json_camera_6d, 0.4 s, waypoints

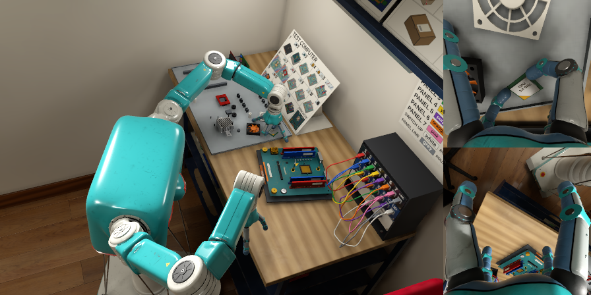R 59 245 1255, -5 68 73, -14 -73 67, 126, tips 0 -73 123, 72 0 123, 0 72 123, -72 0 123. L 214 -71 1877, -6 67 74, 65 -54 54, 33, tips 0 24 110, 92 0 112, 0 -22 110, -90 0 113. Base. Camera 1326, 5 -68 -73
{"right": {"position": [0.059, 0.245, 1.255], "rotation": [-0.988, 0.069, -0.137, -0.144, -0.730, 0.668], "gripper": 0.126, "thumb": [0.000, -0.073, 0.123], "index": [0.072, 0.000, 0.123], "middle": [0.000, 0.072, 0.123], "ring": [-0.072, 0.000, 0.123]}, "left": {"position": [0.214, -0.071, 1.877], "rotation": [-0.762, -0.511, 0.399, 0.645, -0.537, 0.543], "gripper": 0.033, "thumb": [0.000, 0.024, 0.110], "index": [0.092, 0.000, 0.112], "middle": [0.000, -0.022, 0.110], "ring": [-0.090, 0.000, 0.113]}, "base": [0.000, 0.000, 0.000]}

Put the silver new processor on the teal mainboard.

{"right": {"position": [0.060, 0.245, 1.255], "rotation": [-0.988, 0.069, -0.137, -0.144, -0.730, 0.668], "gripper": 0.126, "thumb": [0.000, -0.073, 0.123], "index": [0.072, 0.000, 0.123], "middle": [0.000, 0.072, 0.123], "ring": [-0.072, 0.000, 0.123]}, "left": {"position": [0.215, -0.075, 1.874], "rotation": [-0.761, -0.512, 0.398, 0.645, -0.535, 0.545], "gripper": 0.018, "thumb": [0.000, 0.021, 0.110], "index": [0.088, 0.000, 0.115], "middle": [0.000, -0.017, 0.108], "ring": [-0.085, 0.000, 0.116]}, "base": [0.000, 0.000, 0.000]}
